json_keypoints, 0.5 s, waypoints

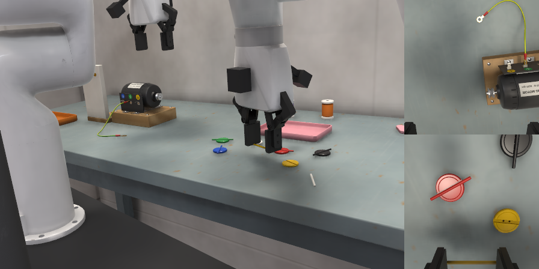R 361 108 852, 0 0 -100, -20 -98 0, 45. L 433 470 998, 0 0 -100, 0 100 0, 89. Camera -162 -295 1049, 66 70 -28, 71 -70 -8
{"right": {"points": [360.6, 107.6, 972.4, 367.3, 139.6, 852.5, 354.2, 76.4, 852.3]}, "left": {"points": [432.9, 469.6, 1118.4, 433.0, 524.0, 998.4, 432.9, 415.0, 998.5]}}

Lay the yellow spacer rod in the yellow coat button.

{"right": {"points": [380.5, 67.1, 959.8, 389.7, 96.9, 839.8, 371.3, 37.1, 839.8]}, "left": {"points": [432.8, 469.5, 1118.4, 432.9, 524.1, 998.4, 432.9, 415.1, 998.4]}}
